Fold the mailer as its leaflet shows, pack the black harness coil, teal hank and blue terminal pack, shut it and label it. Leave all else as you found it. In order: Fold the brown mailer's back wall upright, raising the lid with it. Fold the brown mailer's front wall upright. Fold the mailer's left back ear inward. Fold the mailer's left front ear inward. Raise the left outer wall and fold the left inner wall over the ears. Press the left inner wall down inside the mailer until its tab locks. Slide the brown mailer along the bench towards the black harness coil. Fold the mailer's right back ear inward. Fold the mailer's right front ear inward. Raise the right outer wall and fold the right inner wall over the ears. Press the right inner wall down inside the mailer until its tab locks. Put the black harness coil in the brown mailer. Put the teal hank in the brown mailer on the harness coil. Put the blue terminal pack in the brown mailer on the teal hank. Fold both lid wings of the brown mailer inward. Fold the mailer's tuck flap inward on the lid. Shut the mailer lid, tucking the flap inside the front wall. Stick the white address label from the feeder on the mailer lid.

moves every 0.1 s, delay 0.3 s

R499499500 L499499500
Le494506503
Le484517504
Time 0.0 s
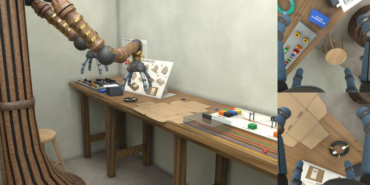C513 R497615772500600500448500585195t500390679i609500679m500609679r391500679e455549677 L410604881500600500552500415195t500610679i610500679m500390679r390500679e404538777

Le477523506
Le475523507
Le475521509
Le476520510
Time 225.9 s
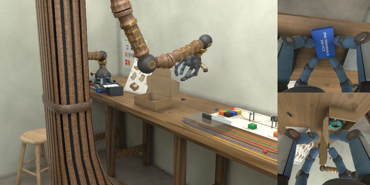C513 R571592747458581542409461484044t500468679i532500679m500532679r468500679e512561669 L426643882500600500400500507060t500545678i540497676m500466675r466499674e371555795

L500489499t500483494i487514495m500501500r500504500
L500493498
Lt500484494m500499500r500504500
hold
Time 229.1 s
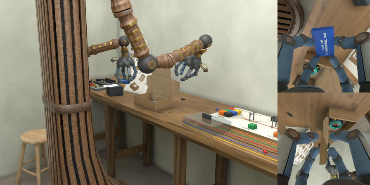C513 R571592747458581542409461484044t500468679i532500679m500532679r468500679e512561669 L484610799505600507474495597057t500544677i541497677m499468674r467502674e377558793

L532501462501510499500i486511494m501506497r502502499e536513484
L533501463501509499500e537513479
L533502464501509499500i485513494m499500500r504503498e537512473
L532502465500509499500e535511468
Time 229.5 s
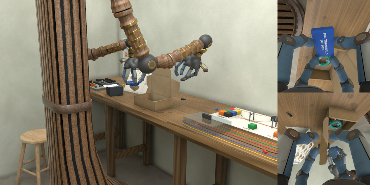C513 R571592747458581542409461484044t500468679i532500679m500532679r468500679e512561669 L497610784507600506492494600057t500544677i542497677m499467674r466502674e393563790

L532503467500509499500e533510463
L530505470501508499500
L525511479500506500500e524507451
L520517489499504501500e520504450
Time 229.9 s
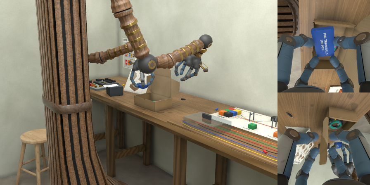C513 R571592747458581542409461484044t500468679i532500679m500532679r468500679e512561669 L511612768507600505506494600057t500544677i542497677m499468673r466502674e408568775

L515521499499501501500e516501462
L510524506499500501500
L506524508t500484494m501501500
L504522506500500500500
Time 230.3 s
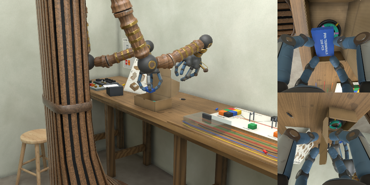C513 R571592747458581542409461484044t500468679i532500679m500532679r468500679e512561669 L523619759505600503515496599057t500544677i542497677m499468673r466502674e417570755

L501519504500500501500
L500517502
L500516501
L500515501500500500500
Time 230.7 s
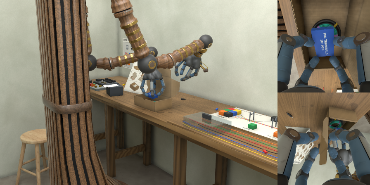C513 R571592747458581542409461484044t500468679i532500679m500532679r468500679e512561669 L525629762504600502515497599057t500544677i542497677m499468674r466502674e419570751

L500509501
L499502501t500485494i485512494m501500500r503504499
hold
hold
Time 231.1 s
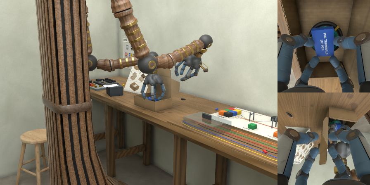C513 R571592747458581542409461484044t500468679i532500679m500532679r468500679e512561669 L526635762503600502515498599057t500545677i542498677m499468673r466502674e420570750

Lt500487495i488504496r503503499
Lt500496499i496503499m500501500r501501500
Lt500501500i500501500m500499500r499500500
Lt500502500i501501500r498500500
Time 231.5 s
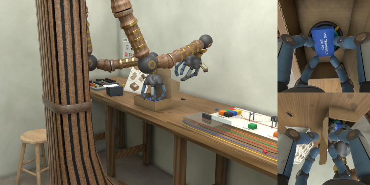C513 R571592747458581542409461484044t500468679i532500679m500532679r468500679e512561669 L526635762503600502515498599057t500544677i542497677m499468673r466503674e420570750

Lt500501500i502501500m500497501r497500500
Lt500502500i502501500m500496501r497500500
Lt500505500i507502500m500489502r491499501
Lt500511500i512503500m501480504r484498503
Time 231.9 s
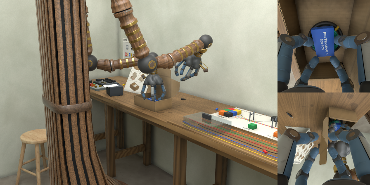C513 R571592747458581542409461484044t500468679i532500679m500532679r468500679e512561669 L526636762503600502515498599061t500547678i544496678m499467673r465503674e420570750

Lt500509501i510502501m501482504r484498504
Lt500503501m501488503r488499503
Li502501501m500494502
Lt500499500r497499500
